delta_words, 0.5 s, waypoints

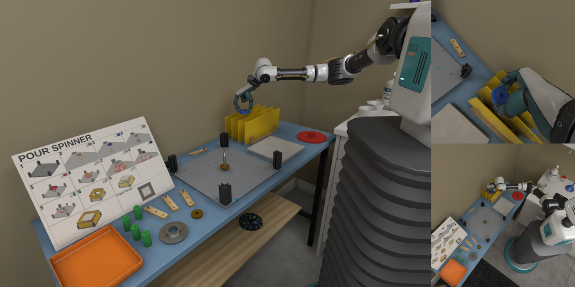R 122 394 1186, 7 100 -3, -84 8 54, 40, tips 15 20 124, 24 74 125, 7 75 125, -10 42 56, -22 42 50. Base. Camera 573, -2 44 90, 100 5 0

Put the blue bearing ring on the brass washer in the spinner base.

R right 3 down 3 away 7 tipaway 0 close 14t501517496i498492498m500490497r500499501l501499501 B493538540
